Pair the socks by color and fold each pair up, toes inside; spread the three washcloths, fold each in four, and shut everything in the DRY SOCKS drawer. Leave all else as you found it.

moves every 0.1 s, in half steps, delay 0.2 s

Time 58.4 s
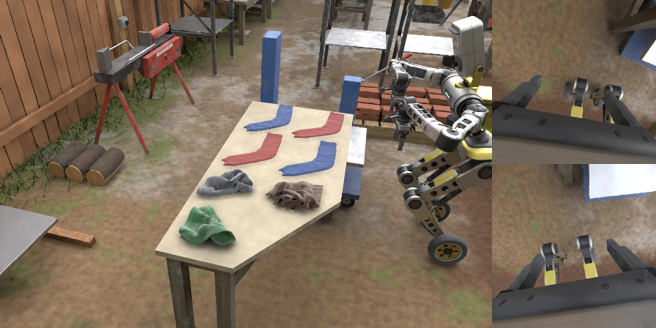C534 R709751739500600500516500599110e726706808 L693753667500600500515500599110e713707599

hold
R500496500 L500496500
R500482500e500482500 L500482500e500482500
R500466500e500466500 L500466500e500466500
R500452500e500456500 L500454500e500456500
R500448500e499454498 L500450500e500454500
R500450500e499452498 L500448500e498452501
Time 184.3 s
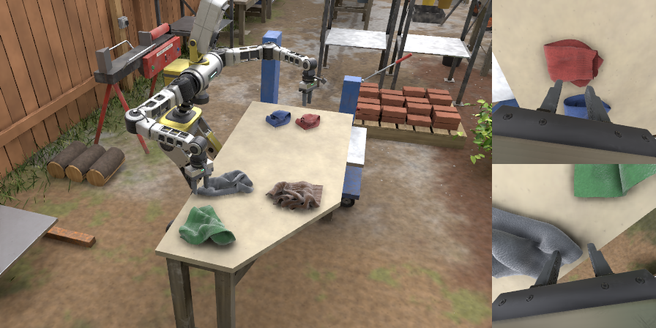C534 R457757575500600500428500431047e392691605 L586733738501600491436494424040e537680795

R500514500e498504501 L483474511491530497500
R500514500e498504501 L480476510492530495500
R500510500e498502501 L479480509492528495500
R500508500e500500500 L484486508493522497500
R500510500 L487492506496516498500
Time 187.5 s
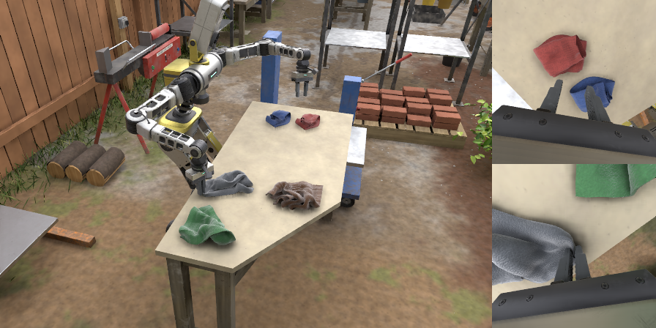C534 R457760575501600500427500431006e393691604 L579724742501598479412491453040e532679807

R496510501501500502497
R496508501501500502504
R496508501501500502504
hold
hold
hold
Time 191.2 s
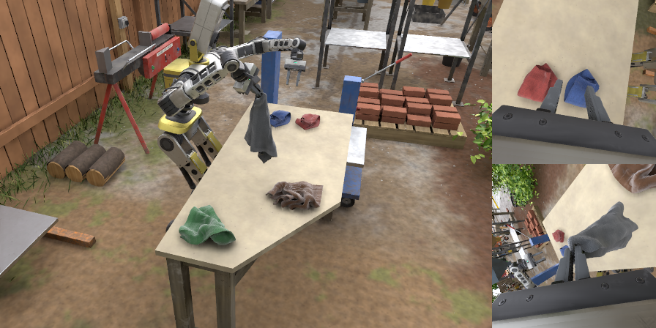C534 R519662614553573542460566436005e431666595 L565709743484583446403499526040e523681820

hold
R500500500501500497500
hold
L500500500
hold
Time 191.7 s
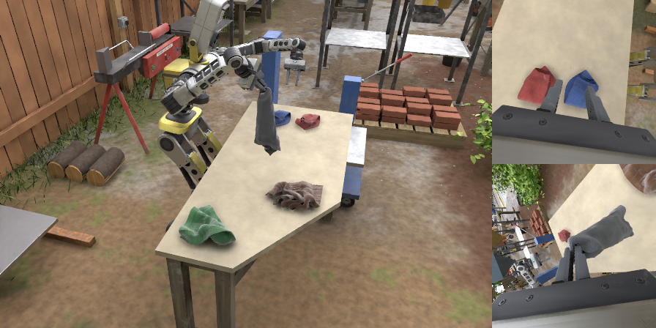C534 R522659616555571544463568437005e434664596 L565708743483582445404500529040e523682821

hold
hold
hold
hold
hold
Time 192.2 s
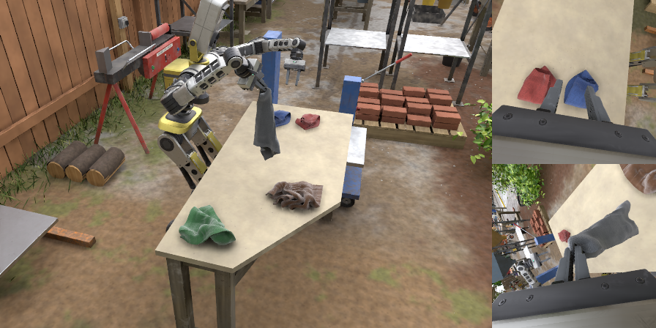C534 R522659616555571544463568437005e434665596 L565708743483582445404500528040e523682821

hold
hold
hold
hold
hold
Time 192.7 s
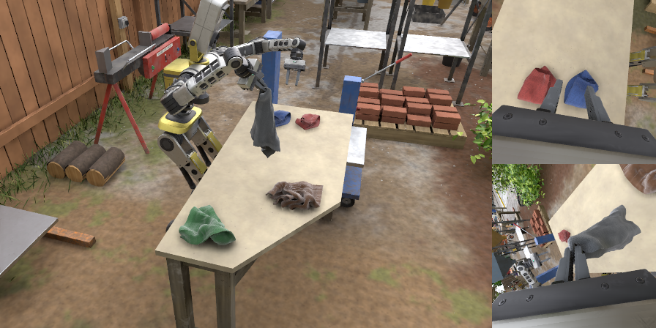C534 R522659616555571544463568437005e434665596 L565708743483582445404500528040e523682821

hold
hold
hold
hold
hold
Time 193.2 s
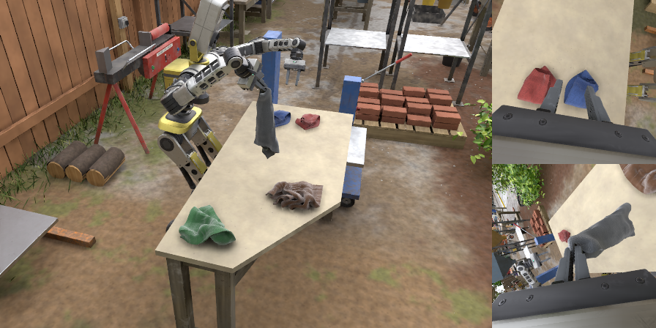C534 R522659616555571544463568437005e434665596 L565708743483582445404500528040e523682821

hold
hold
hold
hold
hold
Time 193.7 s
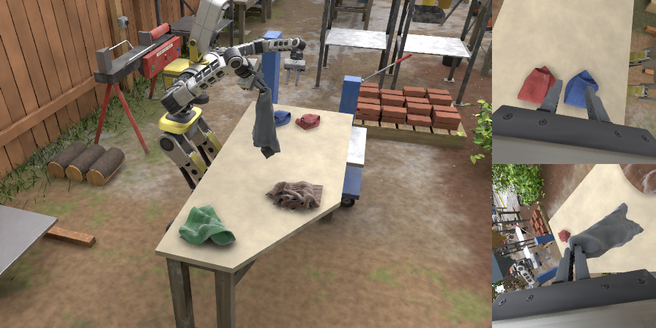C534 R522659616555571544463568437005e434665596 L565708743483582445404500528040e523682821

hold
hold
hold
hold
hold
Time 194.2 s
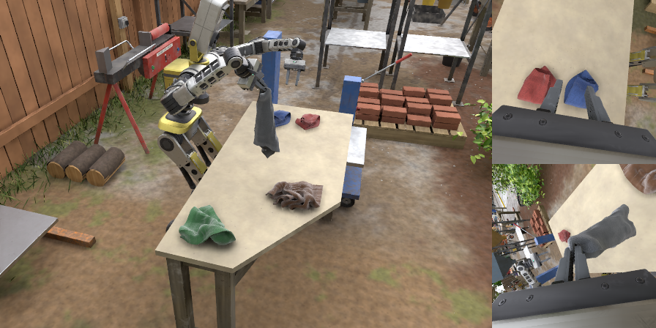C534 R522659616555571544463568437005e434665596 L565708743483582445404500528040e523682821

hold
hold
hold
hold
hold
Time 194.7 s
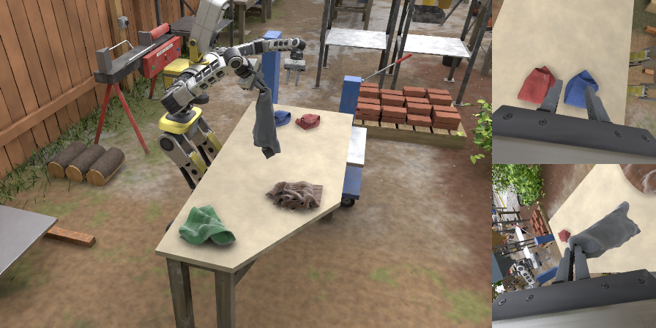C534 R522659616555571544463568437005e434665596 L565708743483582445404500528040e523682821

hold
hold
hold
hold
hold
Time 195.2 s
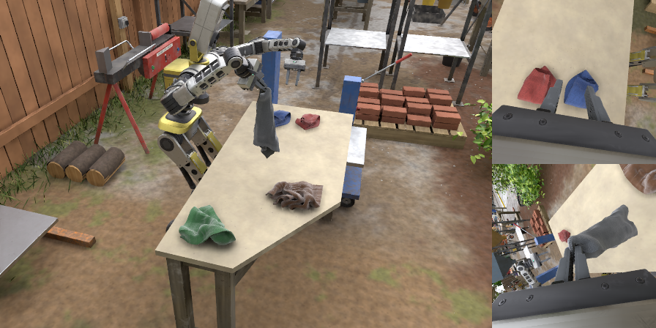C534 R522659616555571544463568437005e434665596 L565708743483582445404500528040e523682821

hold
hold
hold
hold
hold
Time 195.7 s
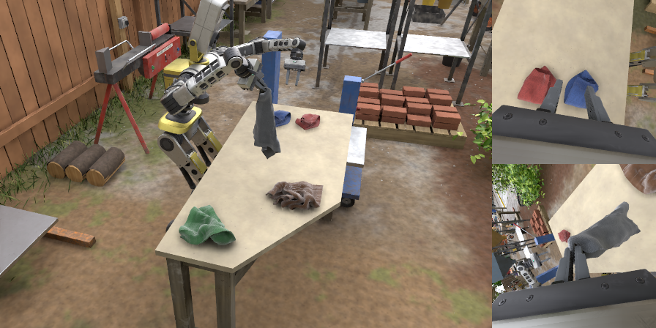C534 R522659616555571544463568437005e434665596 L565708743483582445404500528040e523682821

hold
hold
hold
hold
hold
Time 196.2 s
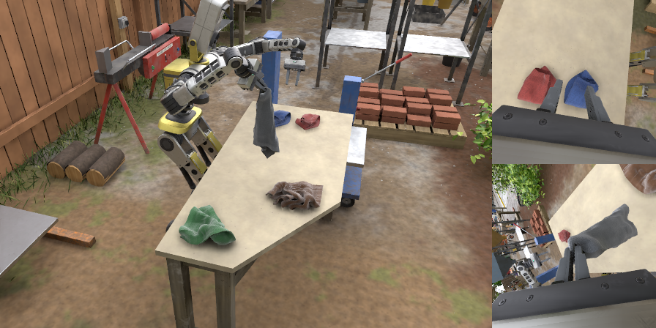C534 R522659616555571544463568437005e434665596 L565708743483582445404500528040e523682821

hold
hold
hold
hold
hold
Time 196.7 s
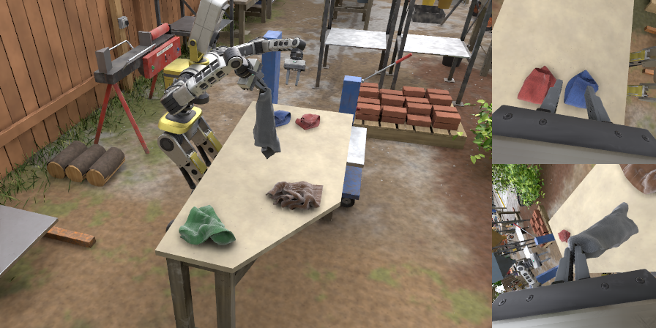C534 R522659616555571544463568437005e434665596 L565708743483582445404500528040e523682821

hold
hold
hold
L499500498500500500505
L492498484496500501500
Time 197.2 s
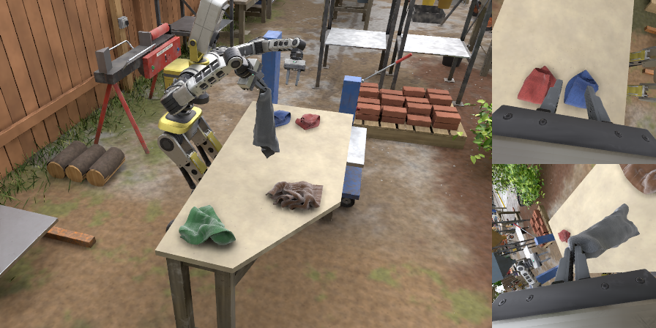C534 R522659616555571544463568437005e434665596 L565708743483582445404500528040e523682821

L483498463489500502500
L473498441484500505500
L468496425480500506500
L465496420478500507500e510508489
L462496420478500507500
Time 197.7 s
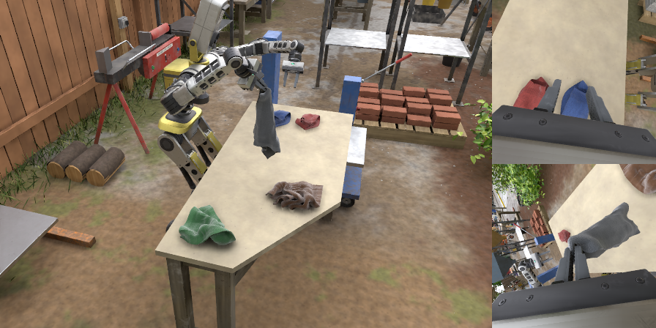C534 R522659616555571544463568437005e434665596 L561708734481576438404500528045e524683820

L462496420477500505500
L464496419477500505500
L464496419478500507500
L462496420478500507500e515516476
L463496421477500505500e516516470
